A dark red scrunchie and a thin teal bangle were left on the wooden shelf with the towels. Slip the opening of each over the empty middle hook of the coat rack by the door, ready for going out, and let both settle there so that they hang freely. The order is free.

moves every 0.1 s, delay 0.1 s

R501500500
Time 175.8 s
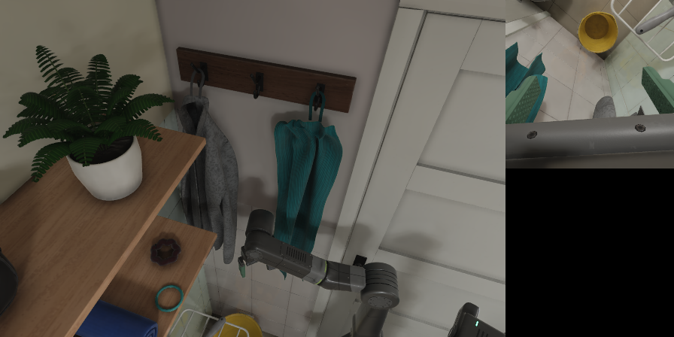C545 R505762400500600500410500457110e588728367

R501498500
R501494500e500494500
R501488500e500488500
R501483500e500482500
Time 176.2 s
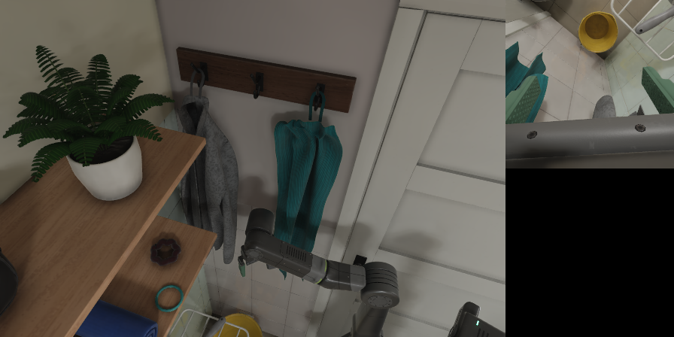C545 R505760400500600500410500457110e588728367

R501479500e500480500
R501475500e499479500
R501474500e498480500
R501477501e499480500
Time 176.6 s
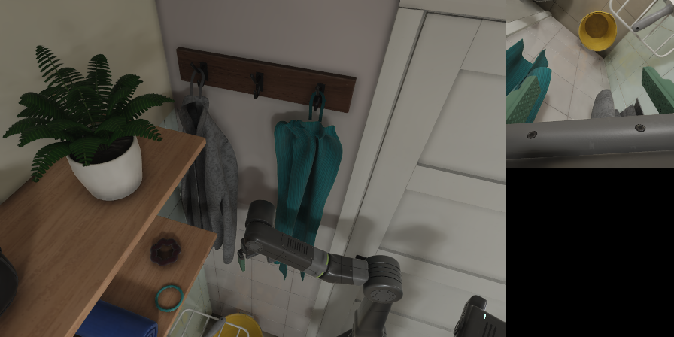C545 R505750400500600500410500457110e588719368

R501479501e500480500
R501481500e501480500
R501480500e501480500
R501479500e500480500
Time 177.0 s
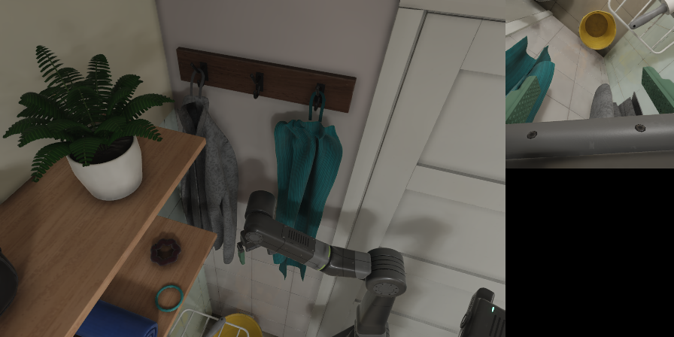C545 R505741400500600500410500457110e588710368

R501480500e501480500
R501481500e501480500
R502480500e501480500
R502479501e500480500
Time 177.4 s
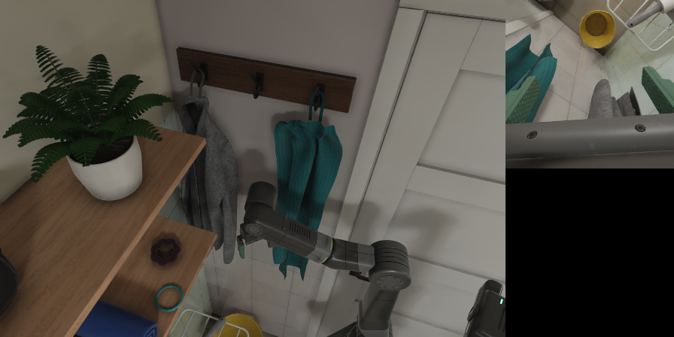C545 R505732400500600500410500457110e588701368

R501480501e500480500
R501480500e500480500
R501480500e500480500
R501480500e500480500
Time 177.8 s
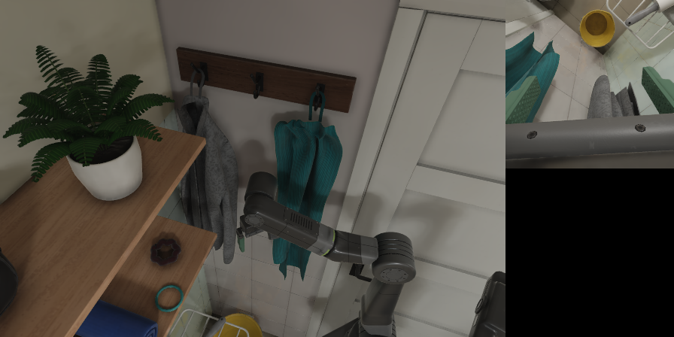C545 R505723400500600500410500457110e588692368

R501480500e500480500
R501482500e501480500
R501486500e502479500
R502492500e502486500
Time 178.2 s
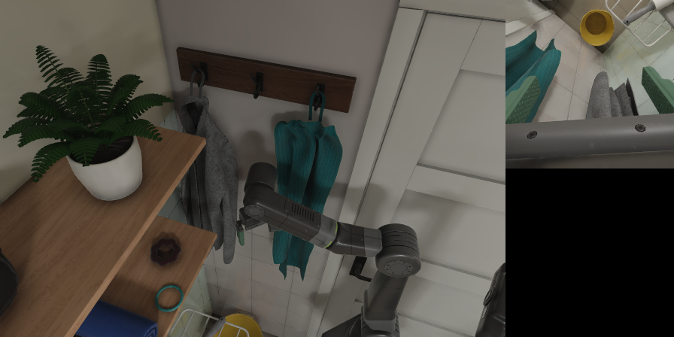C545 R505715400500600500410500457110e588684368

hold
R501499501
hold
hold
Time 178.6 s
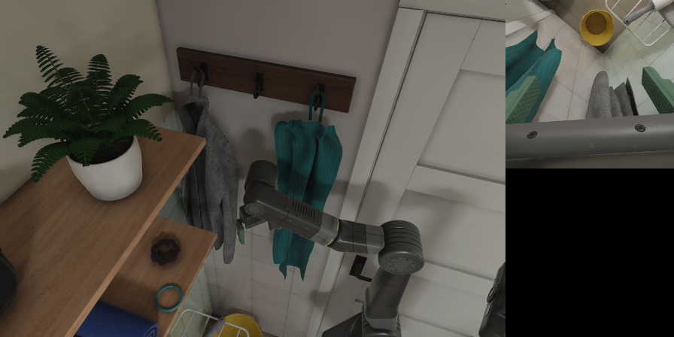C545 R505714400500600500410500457110e588680367

hold
R498496494501499501500
R493494487503497502500
R488490478505494503500
R483487471507492504500
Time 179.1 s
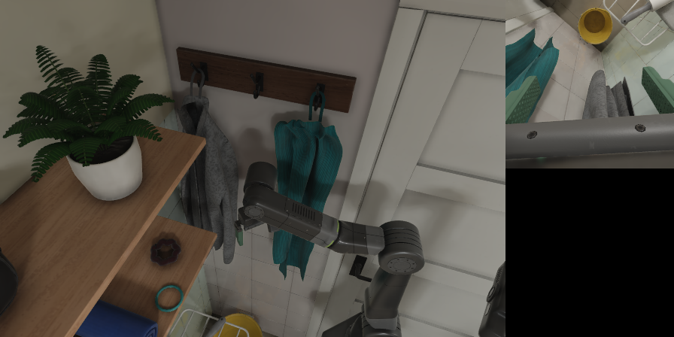C545 R504712397499600502411500455110e588680367

R479484466508491505500
R478483463509490506500
R477483461509490507500
R477483461508490507500
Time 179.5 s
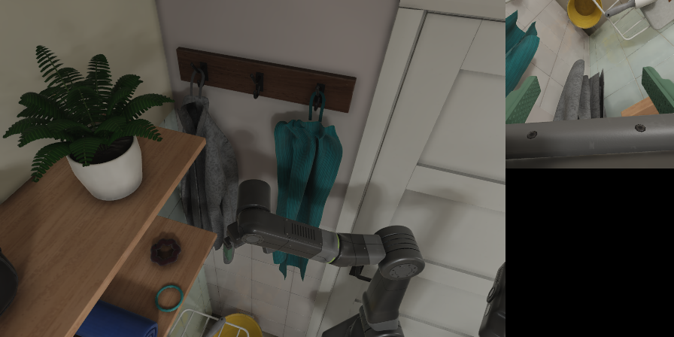C545 R495706383491599514418500443110e586681363

R476483461508490507500
R476482462507490507500
R478482461507490507500
R479482461507491508500
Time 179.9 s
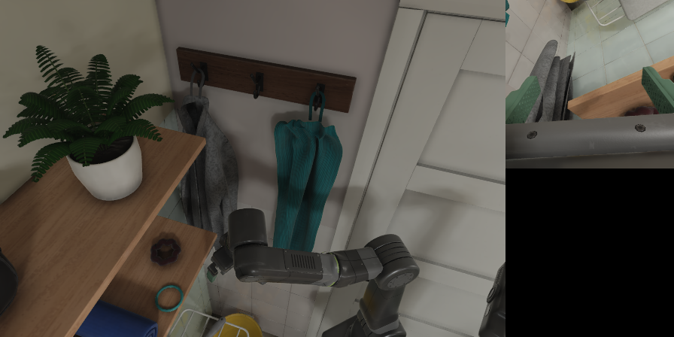C545 R484698365478595524427500431110e579682358

R480482463506491508500
R482483467505492507500
R483488473504493506500
R484492480503494505500
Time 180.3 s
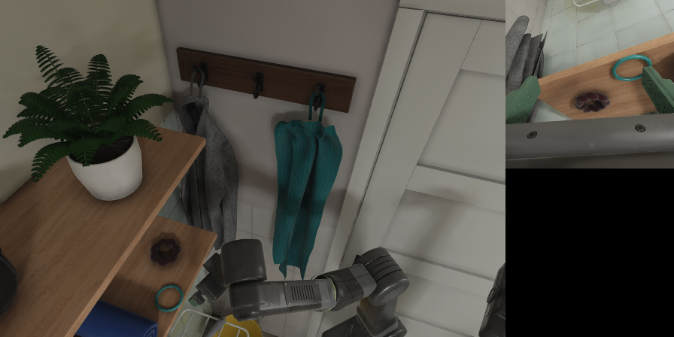C545 R474691348464589529437500422110e572685350

R486497490502496503500
R489502499501498502500
hold
R500500502
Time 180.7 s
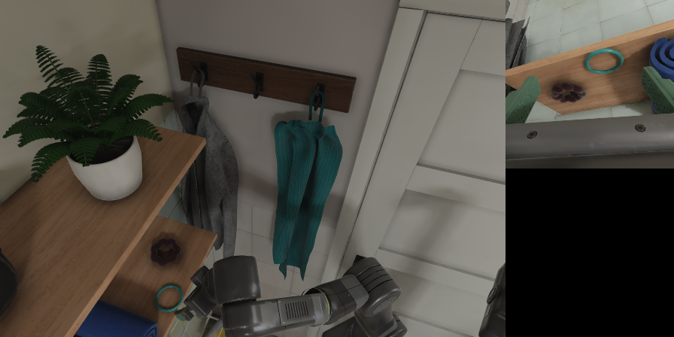C545 R468689342458586530442500418110e568687346

R501499501500500500500
hold
R500500502500500500473
R497501503500498501500
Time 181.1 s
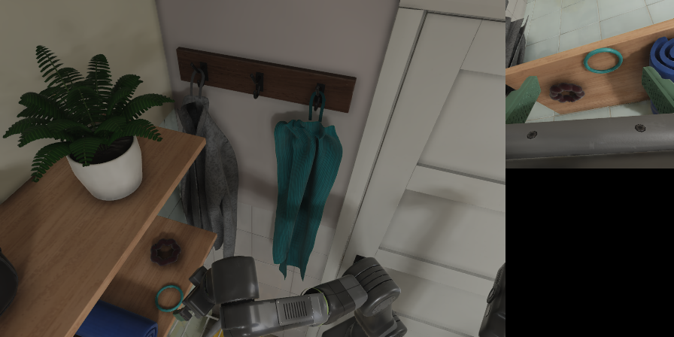C545 R467690342458586530442500418110e567687346

R492504505501495502500
R486508507502491503500
R481512509502488503500
R479515510502487504500
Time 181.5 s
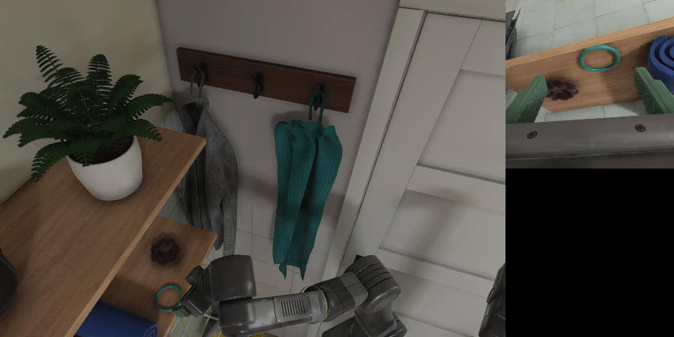C545 R463692344454584528449500414084e568686348

R479516510502487504500
R482515508501489504500
R485513506501490504500
R489510505501493503500
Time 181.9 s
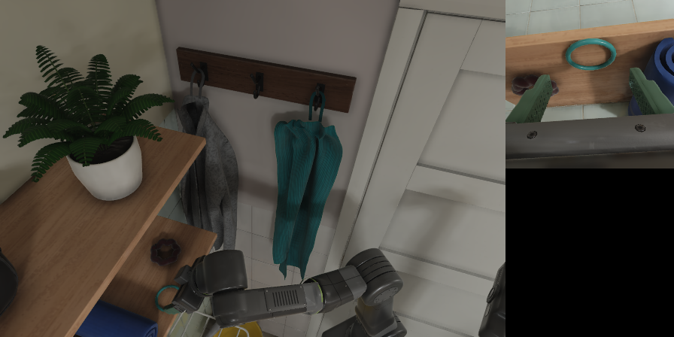C545 R454699347445581520466500406083e570685352

R493507504501495502500
R497503502
R500500501
hold
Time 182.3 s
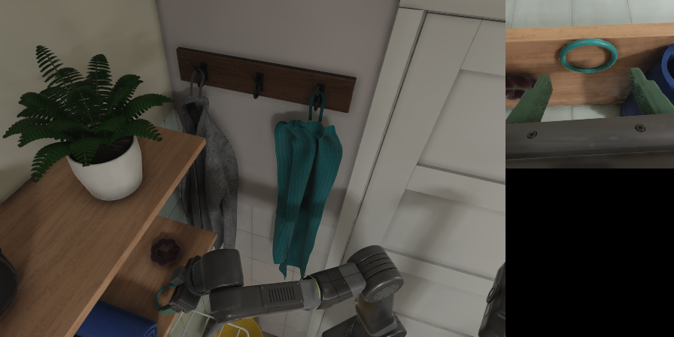C545 R450702349441579517474501404083e571685353

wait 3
R502499502
hold
hold
R502499501
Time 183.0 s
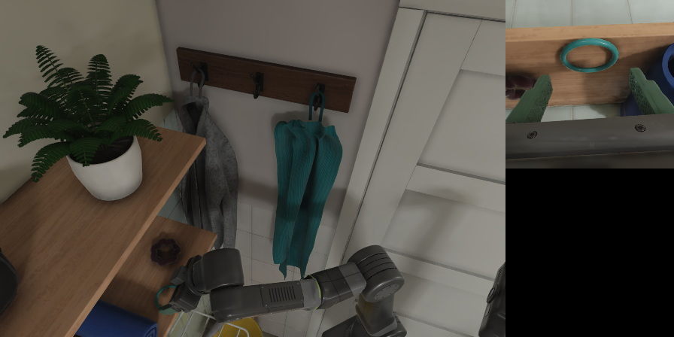C545 R450702349441579517473501404083e571685353

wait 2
R498504501
R495509502
R494512502499500500500
R494512502
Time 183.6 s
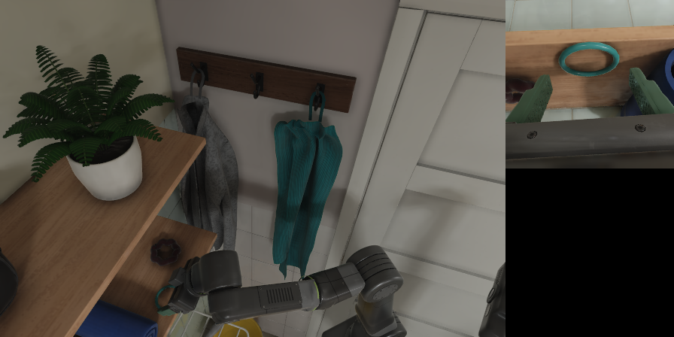C545 R448705349441579517473500404083e571685353

R495511502
R496509502
R498504501
hold
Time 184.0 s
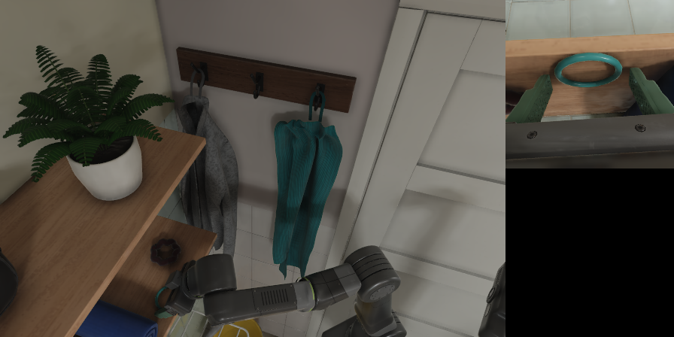C545 R446709350441579516473500404083e569685353

hold
R502499501500500500460
R501500501500500500460
R501500501500500500460
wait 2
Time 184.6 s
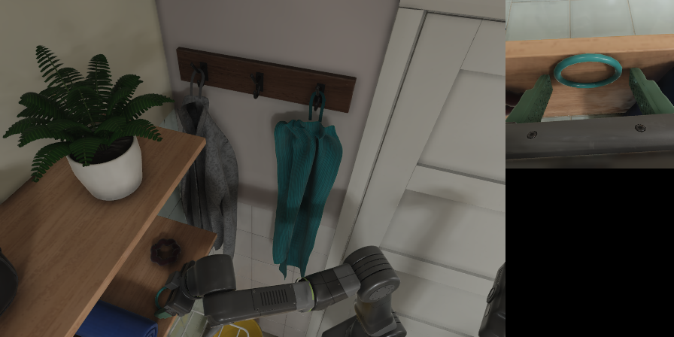C545 R446710350441579516473500404083e569685353

R501499501500500501460
R501499501500500501490
R501499501500500500490
R501500501500500500490
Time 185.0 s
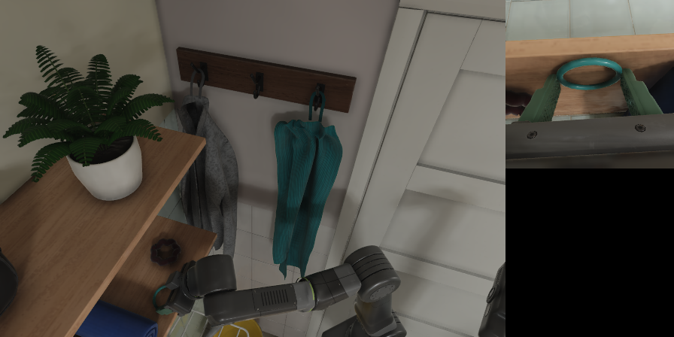C545 R446710350440579516473500404065e569685353

hold
hold
hold
hold
R502492500
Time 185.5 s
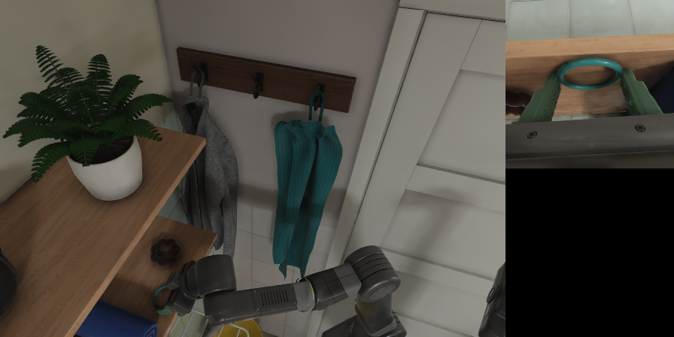C545 R446710350440579516473500404065e569685353

R503484500
R505478500
R506476500
R506480499
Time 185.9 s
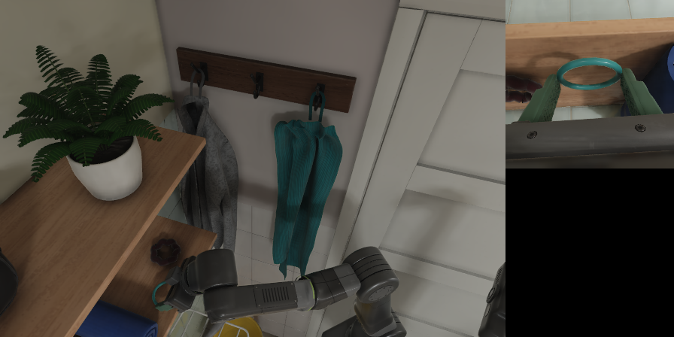C545 R447703349440579516473500404065e568686353

R505486499
R503492500
hold
hold
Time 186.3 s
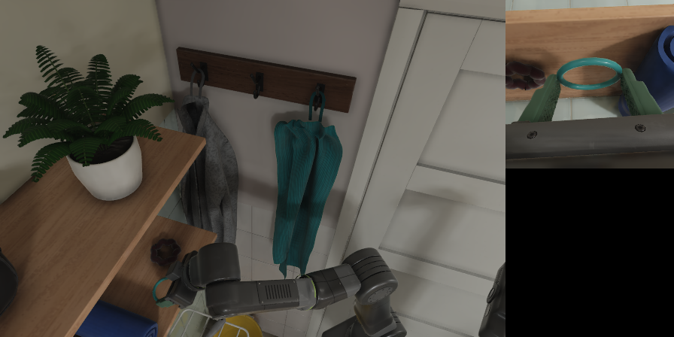C545 R448697349440579516473500404065e568686352

R507494504500501501500
R512486508501503503500
R517479516503506506500
R518476524505510509500
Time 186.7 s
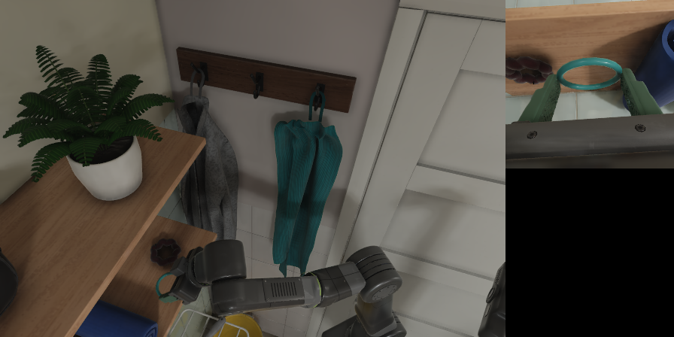C545 R451694351438576519470500405065e570685353

R517473530507512511500
R516474533508513511500
R515475534508513511500
R515474535509513510500
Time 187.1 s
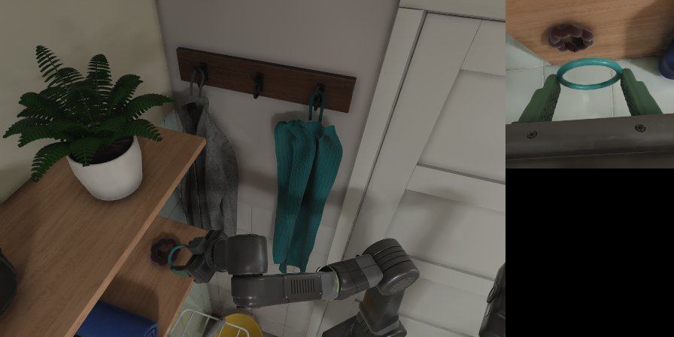C545 R458682364433563538453504412065e580682356

R516474535510513509500
R516475534510513509500
R517474534511514509500
R518474535511514508500
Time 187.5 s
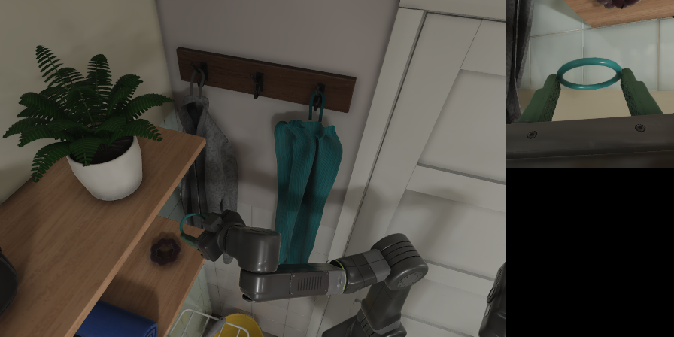C545 R465671379434546560436508424065e585681358

R518475534512514506500
R519474534512514506500
R519473534512513506500
R519473533512513505500
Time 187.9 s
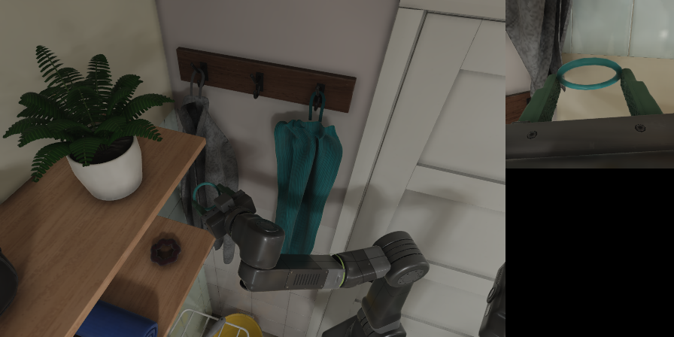C545 R472660394445528579421513441065e586681360

R520474533513514504500
R520475532513514503500
R519475531513514502500
R519475530513514502500
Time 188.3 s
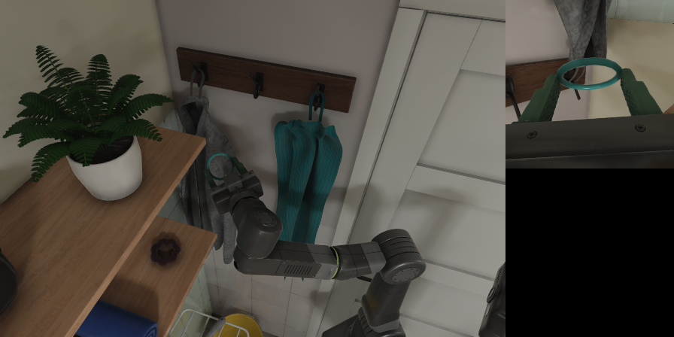C545 R481649408462509592410518461065e585681362

R519476529513514502500
R520476528513514501500
R520475528513514500500
R520476528512514499500
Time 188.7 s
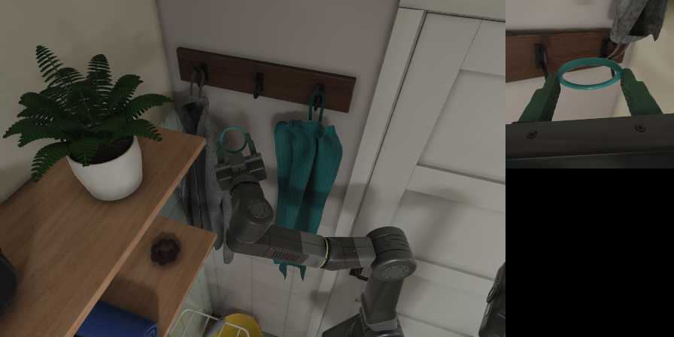C545 R489638420483489598403522485065e582681364

R518477527512514499500
R517476525511513499500
R515478523510511498500
R513481520508509498500
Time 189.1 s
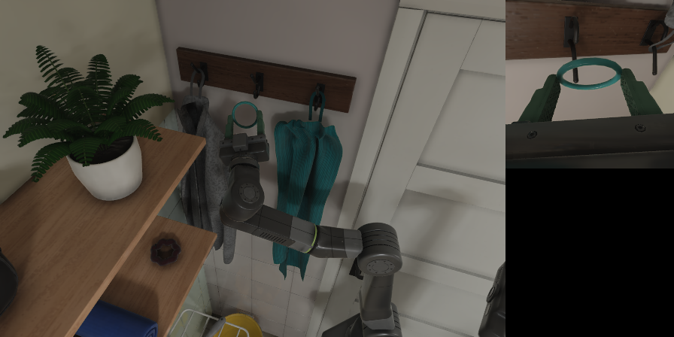C545 R495628432502473596403524509065e576683368

R509484516505505499500
R505488511502503499500
R504493505501501500500
hold
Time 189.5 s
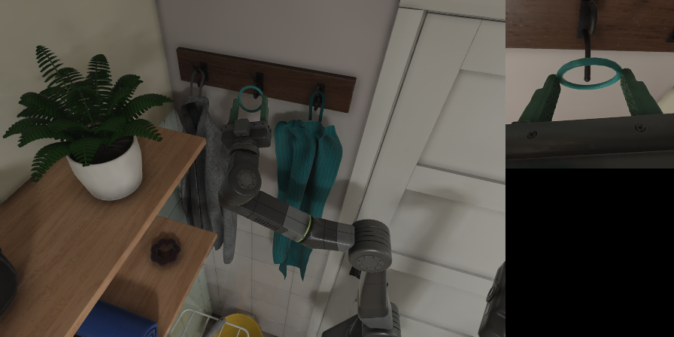C545 R498622438509467594405525518065e572684371

hold
hold
hold
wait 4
R502494504
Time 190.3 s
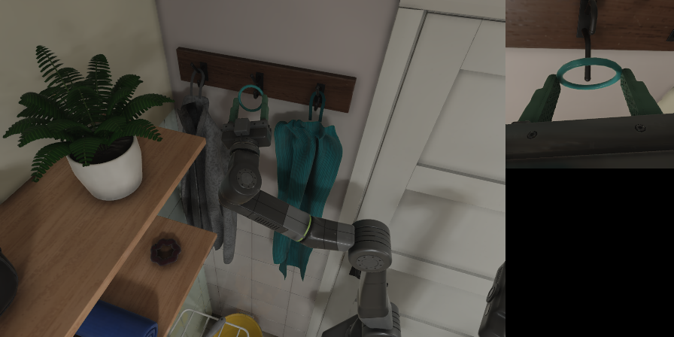C545 R498621438509466594405525518065e572684371

R502487509
R502482514500501500500
R502482516
R503491519498500501500
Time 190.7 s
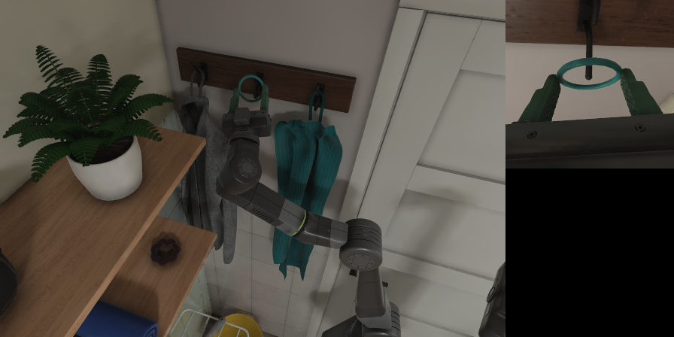C545 R498616442509467594405525518065e568686373

R506503520495500501500
R507512516495500501500
R506517512495500502500
R506516509495500502500
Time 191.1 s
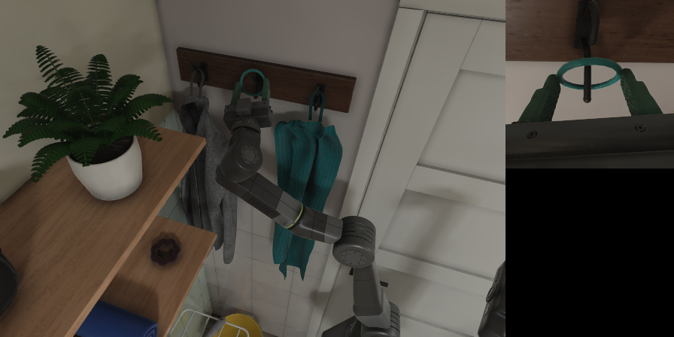C545 R500618450510473596405525517065e565687376

R505514508496500501500
R505512507496500501500
R504510506497500501500
R503506503
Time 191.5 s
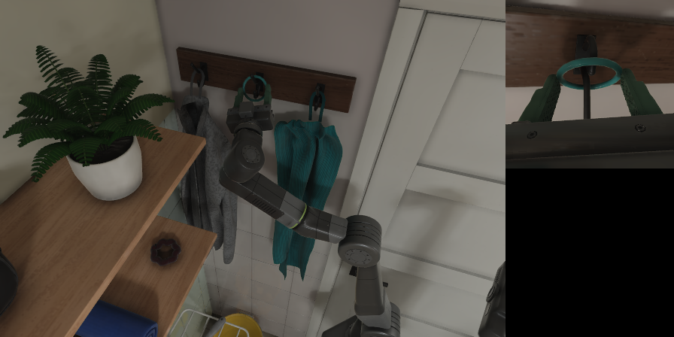C545 R501624454510479597404524515065e568686376

hold
hold
R503500500499500500519
hold
hold
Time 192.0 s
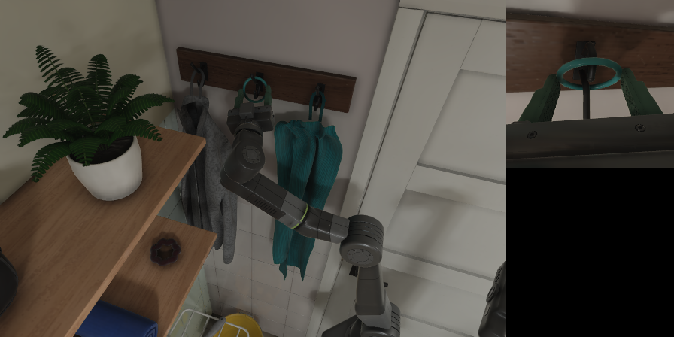C545 R501625454510479597404524515065e569685375

hold
hold
R501499499
hold
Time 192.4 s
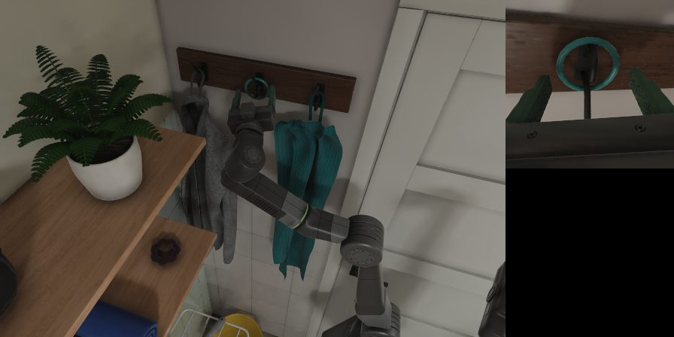C545 R501626454510480597404524515084e569685375

hold
hold
R501502493499500501500
R498506484498498501500
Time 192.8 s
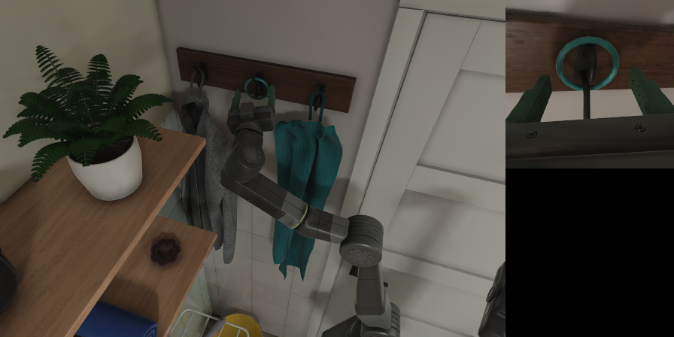C545 R501625454510480597404524515084e569685375

R492512475495495501500
R487518471492491502514
R483522472490488503500
R483523475488487502500
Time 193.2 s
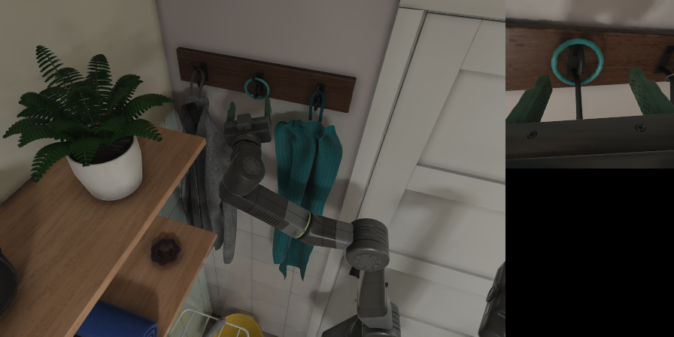C545 R497631445503487599403523506084e572684371

R482524478487487501500
R481525479487487501500
R480525479487487501500
R480525478487487500500
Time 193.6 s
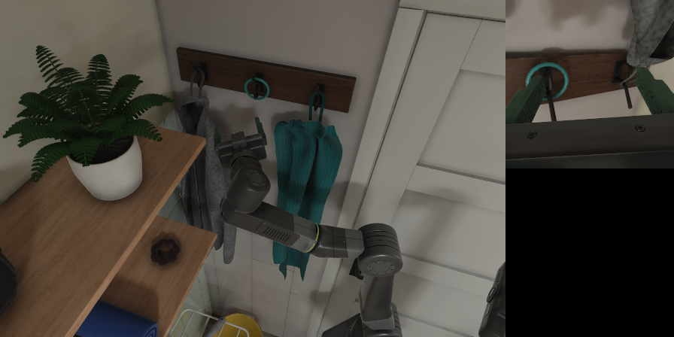C545 R488642434483505598403519483098e576683367

R480526476487487499500
R479526475487487499500
R479527473487487498500
R479528472487487497500
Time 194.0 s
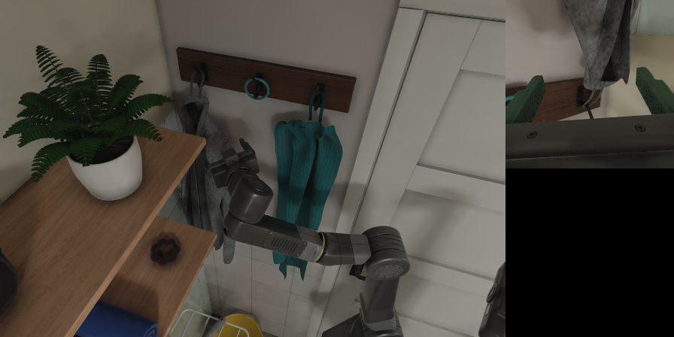C545 R478653423465524591409515461098e579682364

R479528472487487496500
R479528471487487496500
R479528470488488495500
R479528469488488494500
